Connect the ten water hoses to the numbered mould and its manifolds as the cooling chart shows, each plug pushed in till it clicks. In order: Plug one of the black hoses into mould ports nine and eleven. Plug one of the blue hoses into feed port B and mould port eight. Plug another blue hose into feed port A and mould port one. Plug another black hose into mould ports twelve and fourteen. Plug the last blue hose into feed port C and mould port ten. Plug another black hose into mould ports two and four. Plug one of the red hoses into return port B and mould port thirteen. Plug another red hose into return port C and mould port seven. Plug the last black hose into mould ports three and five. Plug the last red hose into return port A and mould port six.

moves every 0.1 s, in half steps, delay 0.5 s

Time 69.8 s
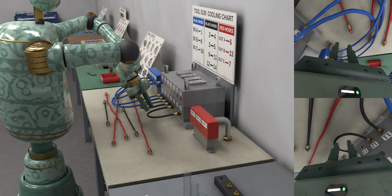C519 R500646643543589487560483578026e484565585 L482635719519591538410501543026e428553746

R471506447495534509497 L469508466500464500497
R473506448495534509500 L469512466500466500500
R474506450497534508500 L469516466500468500500
R476504458496530506500 L473514471500472500500
R479504466498524505500 L480510476499476503500
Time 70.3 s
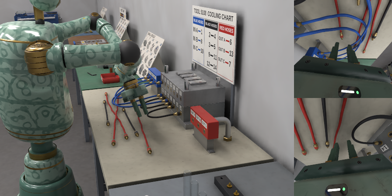C519 R492648628530590469583491555026e485566580 L474634710505591542401500511026e434555740

R489502481499514503500 L488506488499486503500
hold
hold
hold
R503526496
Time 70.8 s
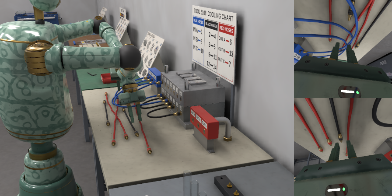C519 R486649615512591459596499527023e485569571 L466638701492591542402501480023e439559736

R506550495e497540499
R505554496
R502544499
R500526500
hold
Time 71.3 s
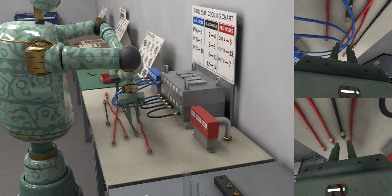C519 R485650614510591459597500523023e485570571 L465639700490591541403500476023e439560736

hold
R500500500500498500477
hold
R498498501500500500500
R497498499
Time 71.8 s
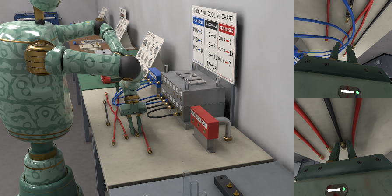C519 R486661613510590459597500523023e485578572 L465639700490591541403500477023e439560736

hold
hold
hold
R500478500
R501460497 L500500496
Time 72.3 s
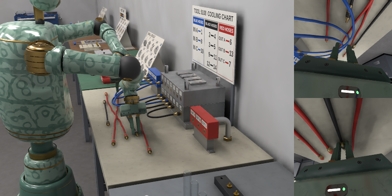C519 R486661613510590459597500524014e485577572 L465639700490591541403500477023e439560736

R502468486 L507508472
R506484471 L512518446
R510494460 L515524429
R510498455 L517526423
R508500456 L515528424499500498500
R507498459 L516526426
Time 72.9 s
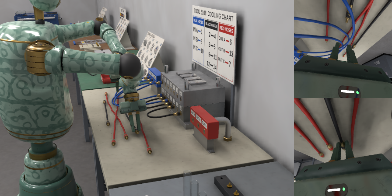C519 R486656612510591459597500524014e485573569 L465639699490591541403500477023e441561734

R507498463 L515522433e522532443
R506500471 L510518447
R503500483 L504512471
hold
hold
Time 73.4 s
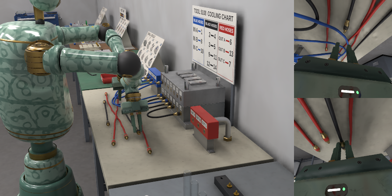C519 R489655601510591459597500524014e485571559 L470646680490591541403500476023e451568717

hold
L500498500
L501510497
L503534496
L502548495
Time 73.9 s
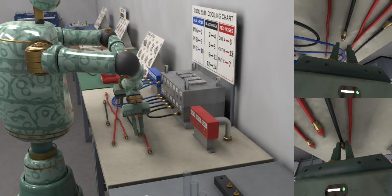C519 R490655596510590459597500524014e484570556 L472649671490591541403500477023e453572710

L501548497500498500500
L499536498
L500518500
L500504500
hold
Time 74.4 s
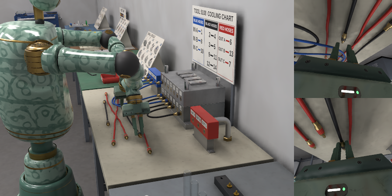C519 R490655596510590459597500524014e484570556 L473654670490591541403500477023e453576708

L498498501500500500477
hold
hold
hold
hold
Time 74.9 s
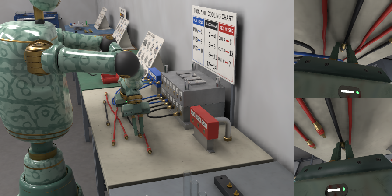C519 R490655596510590459597500524014e484570556 L473661670490591541403500476023e453579707

hold
L492480488
R500496500 L488458479500502500500
R506490508500492500500 L497432493500510500500
R512484516500482500500 L509414515500518500500
R516482524494474501500 L519406526496526497500
R521478534497468499500 L521416539499530498500
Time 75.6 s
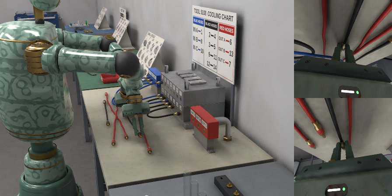C519 R490655596510590459597500524014e484570556 L473660670490591541403500476014e453578707

R523476535501466497500 L525442539500534500500e484450536
R524474537501466497500 L527470538502536499500e485474534
R524476542499464498500 L529486537501536497500e484478532
R525476544499464498500 L529488537501536497500e483478530
R523474549501464497500 L529488533501538497500e483484530
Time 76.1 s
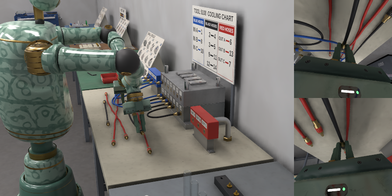C519 R493652600516591461592500538014e485566559 L474640673497591542400501491014e452561713

R521474550503462496500 L529488528500538496500
R520476552503462496500 L530488526500536496500
R520474557503464496500 L531488523500536496500
R520474561504464498500e500494518 L532488520498536496500
R518474562504464498500 L530488517497536495500
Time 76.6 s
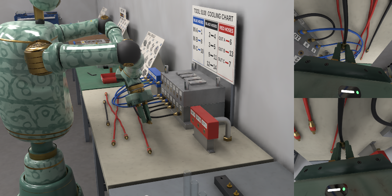C519 R500645612530590469575498566014e485560566 L482633682512591540403502525014e447555722

R519476564505464497500 L531488514497536495500
R518474567505464497500 L533488513496536495500
R516474567507464497500 L532488511496536495500
R515474570507464497500 L533488509495536494500
R514476571508464498500 L534488506493536494500
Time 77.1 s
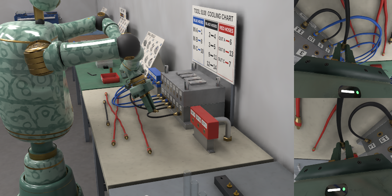C519 R505639628540590484547494588014e485557572 L491631689528590532418506557014e442552730

R514476573508464498500 L533490504493536494500
R514476575508464498500 L534490502493534494500
R514476577509466500500 L534490502494534496500
R515486570509468500500 L533498500492532497500
R517500560507472501500 L533508500492526497500
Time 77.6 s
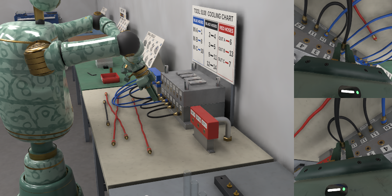C519 R510632647544590504514488598014e484556578 L500628692541590516443512581014e436553738

R517520541504482500500 L529524502496516497500
R517532521 L521536501499508498500
R512524506502498499500 L509524500
L503506501
hold
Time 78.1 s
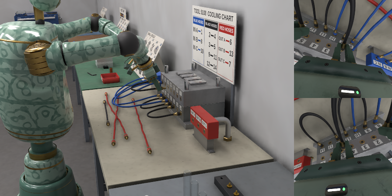C519 R515627667540589524482481597014e484559585 L510627693546589496472519594014e434557742

hold
hold
R504500498 L504498498
R505500497 L508496498499502498500
R506498499 L509496500
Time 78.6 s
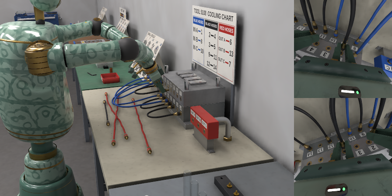C519 R518632672538588528477480595014e483564588 L514632693547588492477521595014e435561741

R507498501 L507498501
R510498502 L510498502
R512498503 L512498503
R517500503502500499500 L517500503
R522500505 L522500505
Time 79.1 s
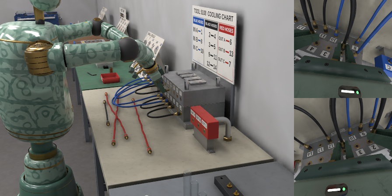C519 R519632671538588528477480595014e483564588 L515632693547588492478521595014e435561740

R530498508 L530500508
R535498508 L533500509
R532500507 L532500507
L525500506
R512500503 L512500503
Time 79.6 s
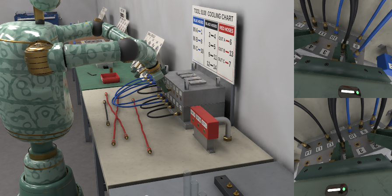C519 R522632672538588528477479595014e483565589 L518632694547588491478521595014e437562738

R503500501 L503500501
R495500498 L497500499
R492500497 L492500497
R492498497 L492500497
R492498497
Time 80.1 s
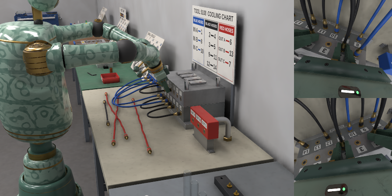C519 R524632672537589528477479595014e483566590 L520632694545589491478521595014e438562737

hold
hold
R495498498498500501512 L495500498501500502512
R495494498 L495494498
R488472488 L485472501500498500500
